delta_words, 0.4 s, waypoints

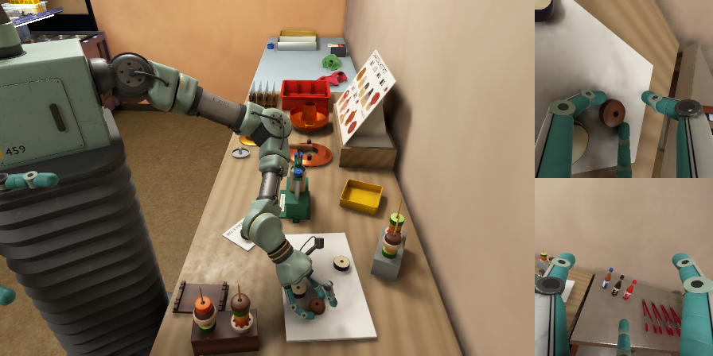R -302 258 276, 98 7 -18, -19 14 -97, 142, tips 0 -82 147, 71 41 147, -71 41 147. L 118 728 508, 59 72 -36, 61 -69 -38, 58, tips 0 37 147, 32 -19 146, -32 -18 147. Base. Camera 764, -1 57 82, 100 2 0

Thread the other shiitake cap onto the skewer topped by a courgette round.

R right 1 tipaway 0 L down 1 tipaway 0 close 29t500487500i490506500m511506499 B500500500
